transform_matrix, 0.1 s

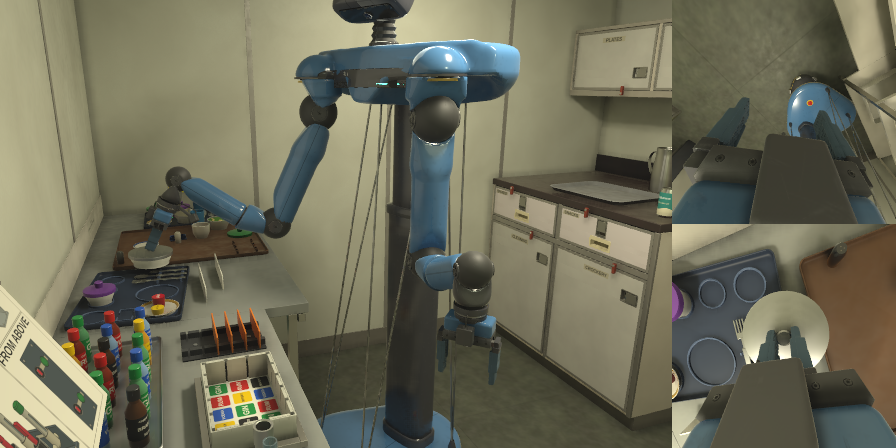R 506 -515 973, 37 -23 -90, -52 -85 0, 21. L 247 453 866, 0 0 -100, 34 -94 0, 94. Base. Camera 1083 988 1445, -64 -72 -26, -75 67 -1
right matrix: 0.766 -0.524 0.373 0.506 -0.473 -0.851 -0.226 -0.515 0.436 -0.003 -0.900 0.973; gripper: 0.021
left matrix: 0.940 0.343 -0.002 0.247 0.343 -0.940 -0.001 0.453 -0.002 0.000 -1.000 0.866; gripper: 0.094
base: 0.000 0.000 0.000

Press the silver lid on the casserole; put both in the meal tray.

right matrix: 0.794 -0.464 0.393 0.524 -0.416 -0.886 -0.204 -0.464 0.443 -0.002 -0.896 0.975; gripper: 0.010
left matrix: 0.939 0.343 -0.001 0.246 0.343 -0.939 -0.002 0.453 -0.001 0.001 -1.000 0.866
